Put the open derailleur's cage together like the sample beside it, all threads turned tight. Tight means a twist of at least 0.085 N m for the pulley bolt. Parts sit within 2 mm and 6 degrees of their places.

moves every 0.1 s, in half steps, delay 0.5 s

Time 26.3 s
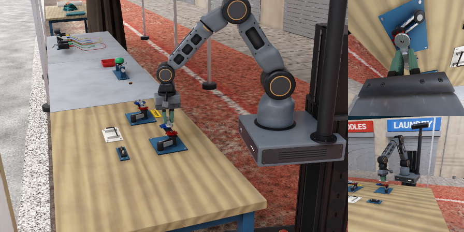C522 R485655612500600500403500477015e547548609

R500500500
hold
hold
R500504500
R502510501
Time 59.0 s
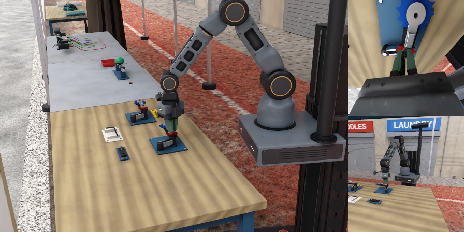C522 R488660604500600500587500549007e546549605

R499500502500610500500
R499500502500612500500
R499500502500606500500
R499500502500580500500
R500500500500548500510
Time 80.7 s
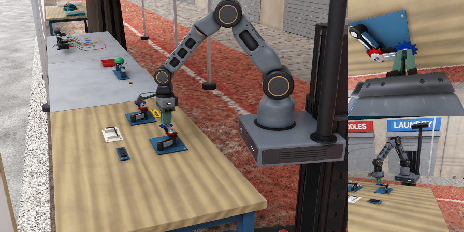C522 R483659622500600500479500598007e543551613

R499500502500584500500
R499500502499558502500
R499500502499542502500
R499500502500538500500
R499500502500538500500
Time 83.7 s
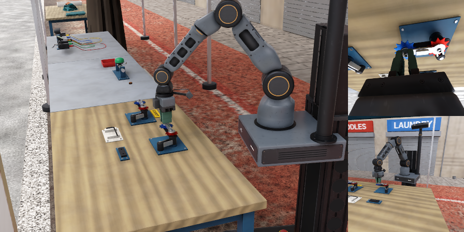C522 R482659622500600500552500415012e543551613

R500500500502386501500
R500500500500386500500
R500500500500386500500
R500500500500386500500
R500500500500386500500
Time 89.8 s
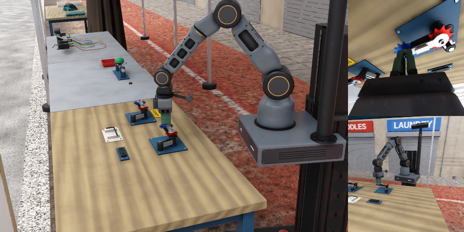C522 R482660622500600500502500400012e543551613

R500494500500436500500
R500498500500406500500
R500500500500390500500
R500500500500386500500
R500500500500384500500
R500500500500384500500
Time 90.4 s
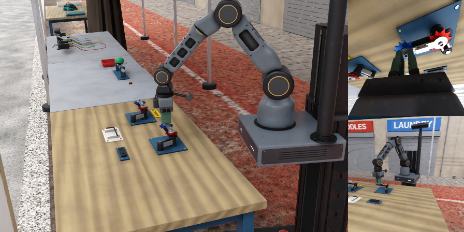C522 R482659622500600500535500406012e543551613

R500500500500386500500
R500500500500386500500
R500500500500386500500
R500500500500384500500
R500500500500384500500
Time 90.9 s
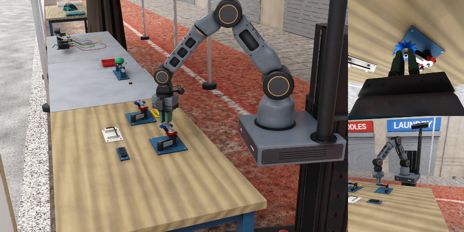C522 R482659622500600500596500471012e543551613

R500500500500386500500
R500500500500386500500
R500502500500386500500
R500502500502386501500
R500500500502386501500
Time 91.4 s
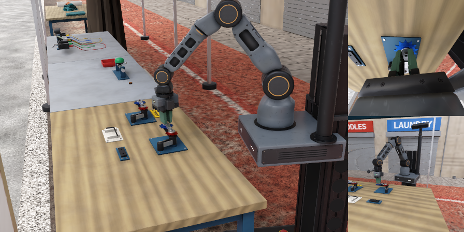C522 R482659622500600500574500567012e543551613

R500498500500386500500
R500500500500386500500
R500500500500386500500
R500500500500384500500
R500500500500384500500
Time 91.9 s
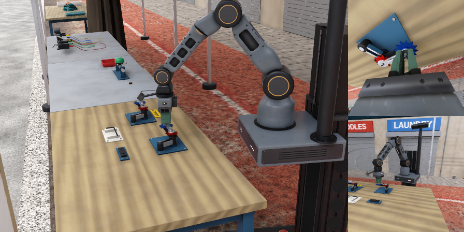C522 R483659622500600500481500598012e543551613

R500502500502386501500
R500500500502386501500
R500500500500390500500
R500502500500420500500
R500506500500454500487
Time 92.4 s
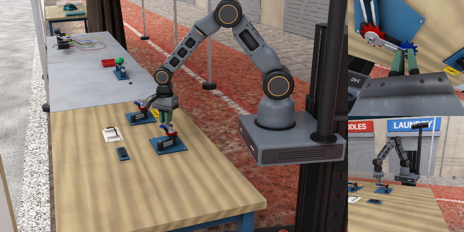C522 R482659622500600500406500534012e543551613

R500504500500480500500
R500502500500492500500
hold
hold
hold
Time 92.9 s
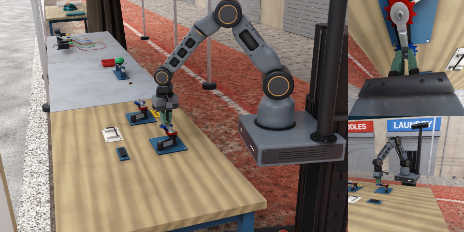C522 R483660622500600500410500457012e543551613

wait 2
R500500500500512500500
R500500500500530500500
R500500500500564500500
R500500500500594500500
R500500500500610500500
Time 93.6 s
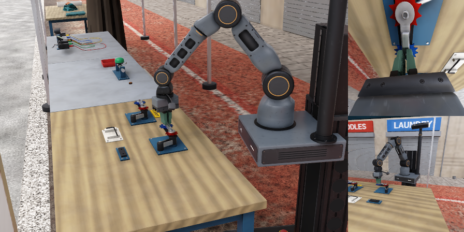C522 R483660622500600500411500454007e543551613

R500500500500614500500
R500500500500616500500
R500500500500614500500
R500500500500614500500
R500500500500616500500
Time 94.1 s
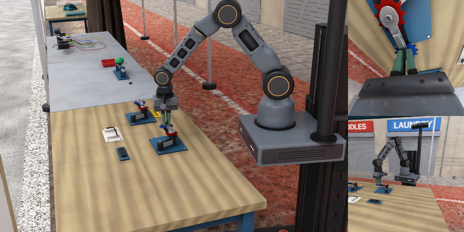C522 R483660622500600500400500504007e543551613

R500500500499616502500
R500500500499614502500
R500500500500614500500
R500500500498616499500
R500500500498614499500
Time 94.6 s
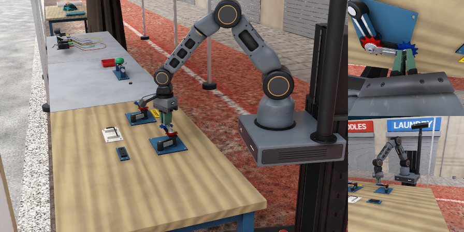C522 R483660622500600500452500588007e543551613

R500500500500614500500
R500500500500614500500
R500500500500614500500
R500500500500614500500
R500500500500616500500
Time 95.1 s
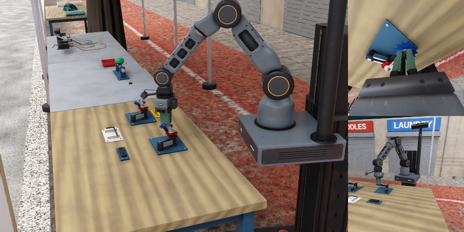C522 R483660622500600500551500586007e543551613

R500500500499614502500
R500500500499614502500
R500500500500614500500
R500500500500614500500
R498500499500616500500
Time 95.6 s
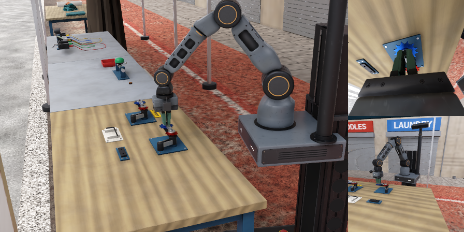C522 R483660622500600500600500501007e543551613

R498500499500610500500
R498500499499582502500
R498500499499548502510
R500500500500522500505
hold
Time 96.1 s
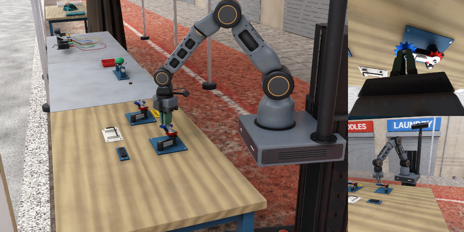C522 R483660622500600500552500415007e543551613

hold
R500500500500498500500
R500496500500488500500
R500490500500470500500
R500492500500436500500
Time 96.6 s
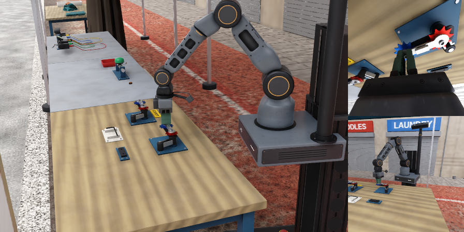C522 R483660622500600500502500400011e543551613

R500496500500404500500
R500500500500390500500
R500500500500386500500
R500500500500384500500
R500500500500386500500
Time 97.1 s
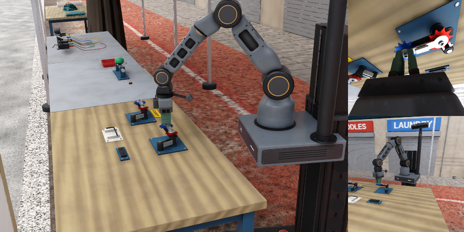C522 R483659622500600500518500402012e543551613

R500500500500386500500
R500500500500384500500
R500500500500384500500
R500500500500386500500
R500500500500386500500
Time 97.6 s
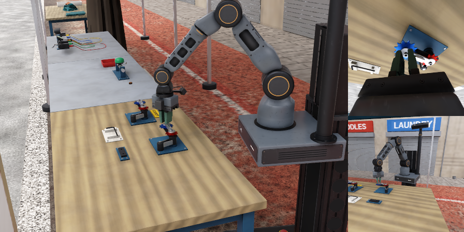C522 R482659622500600500592500461012e543551613

R500500500500386500500
R500500500500386500500
R500502500502384501500
R500502500502384501500
R500500500500386500500
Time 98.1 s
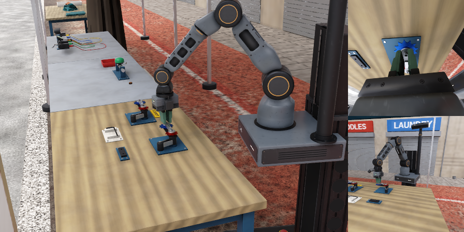C522 R483659622500600500581500559012e543551613

R500500500500386500500
R500500500500386500500
R500500500500386500500
R500500500500386500500
R500500500502386501500
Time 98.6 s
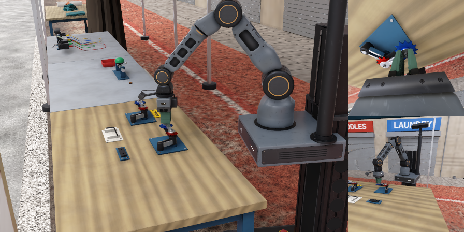C522 R483659622500600500491500600012e543551613

R500500500502386501500
R500500500500384500500
R500500500500390500500
R500504500500420500500
R500506500500454500487
